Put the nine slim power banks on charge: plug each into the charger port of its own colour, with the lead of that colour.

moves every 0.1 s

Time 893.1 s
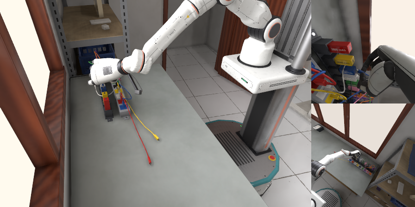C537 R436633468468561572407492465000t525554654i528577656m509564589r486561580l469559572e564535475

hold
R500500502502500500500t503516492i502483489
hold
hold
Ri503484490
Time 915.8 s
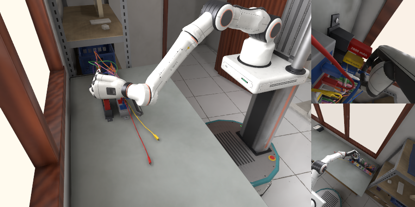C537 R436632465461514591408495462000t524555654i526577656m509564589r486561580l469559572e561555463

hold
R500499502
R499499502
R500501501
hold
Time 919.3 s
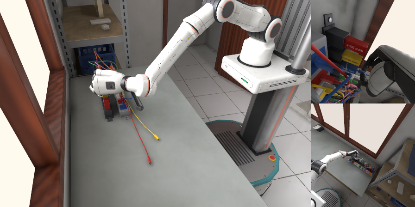C537 R436633468463530588407495463000t525555654i526577656m509564589r486561580l469559572e562548466

R501499503492500498500
R501499502497500499500
hold
hold
R501500501503496502500
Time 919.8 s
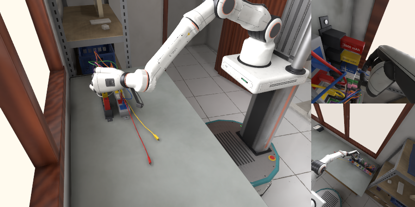C537 R436633468463534586407495463000t525555654i526577656m509564589r486561580l469559572e562545468

R502500500505492504500
R502501500506491504500
R502501500506491504500
R502501500507491503500
R502502500508492503500
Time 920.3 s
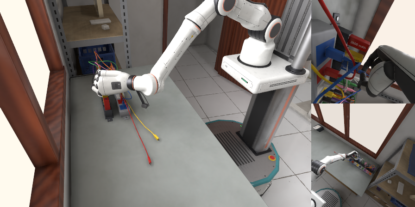C537 R436632467447522582415494447000t525555654i526577656m509564589r486561580l469559572e563543469

R502502500507495503500
R502502500506497502500
R501502500
hold
R501501502501500501500
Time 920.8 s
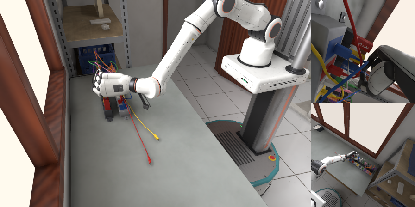C537 R436632466444515581417495444000t524555654i526577656m509564589r486561580l469559572e562544469

hold
hold
R500499502498503499500
R500497503494506497500
R499496503491508496500
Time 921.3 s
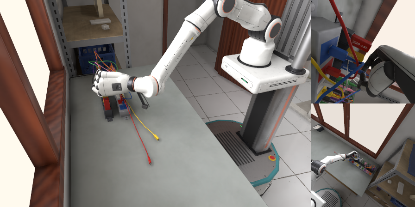C537 R436632467448519583415495448000t525555654i526577656m509564589r486561580l469559572e562544468

R499495503489508495500
R499495503487508494500
R499496504486507494500
R498497504485505495500
R499497504486502495500
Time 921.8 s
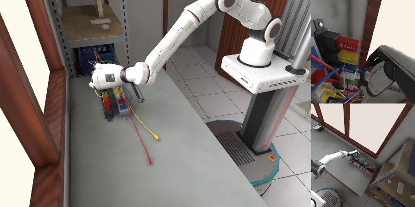C537 R436633468462543582408493461000t525555654i526577656m509564589r486561580l469559572e563540471

R499498504486501495500
R500499504487500496500
R500499503492500498500
hold
hold
hold
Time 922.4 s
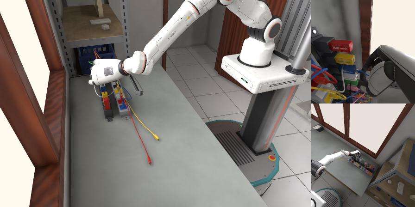C537 R436633469466559573407492463000t525555654i526577656m509564589r486561580l469559572e565535475

R500500501
R500501501
R500502501
hold
R501500501
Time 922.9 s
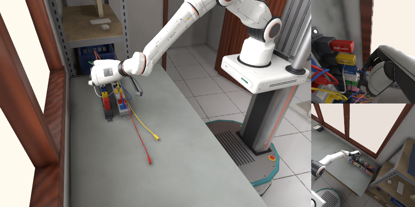C537 R436634469466559573407492463000t525555654i526577656m509564589r486561580l469559572e564536475

hold
hold
hold
R501500501
hold
R501501500
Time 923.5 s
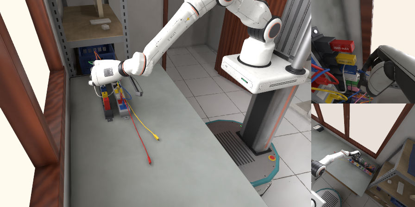C537 R436634469466559573407492463000t525555654i526577656m509564589r486561580l469559572e564536475

hold
hold
hold
R501499501504500501500
R501498500508500502500
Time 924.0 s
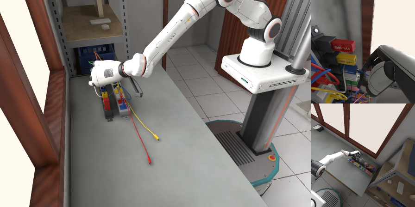C537 R436634469465556576407492463000t525555654i526577656m509564589r486561580l469559572e564536474

R502499498511500504500
R502499497514500505500
R502500497516500505500
R502500498515500505500
R502500499510500503500
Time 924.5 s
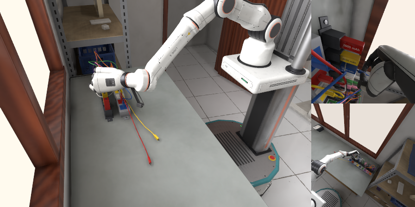C537 R436633468462533586408494461000t525555654i526577656m509564589r486561580l469559572e562545468

hold
hold
hold
R501500501
hold
R501500501501500501500
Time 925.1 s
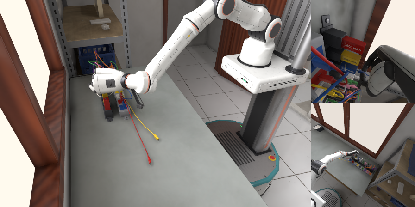C537 R436633467462531587408495461000t525555654i526577656m509564589r486561580l469559572e562546467

R502500501502500501500
R502501500504500501500
R501501500504500501500
hold
hold
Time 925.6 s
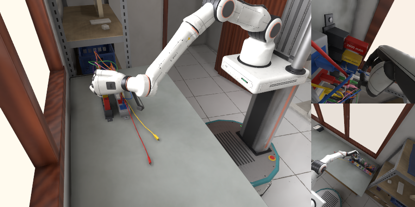C537 R436633467461527588408495461000t525555654i526577656m509564589r486561580l469559572e562548466

R502501502504500501500
R502501502507500502500
R501501501508500503500
R501501501507500503500
R501501502505500502500
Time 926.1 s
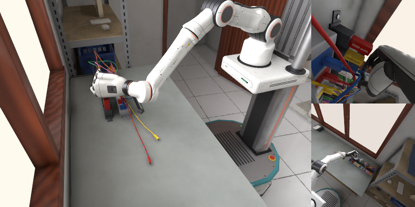C537 R437632467460516590408496461000t524555654i526577656m509564589r486561580l469559572e561552465

hold
hold
R500501503
R500502503
R501503503500501500500
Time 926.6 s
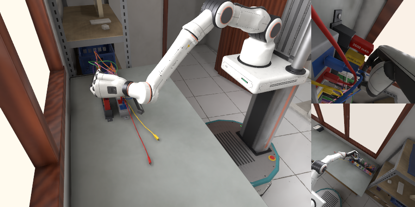C537 R437632467460514591408496461000t524555654i526577656m509564589r486561580l469559572e561553464

R502503503499502499500
R500503502499502499500
R498503502499502499500
R500504502499502500500
R503504502500502501500
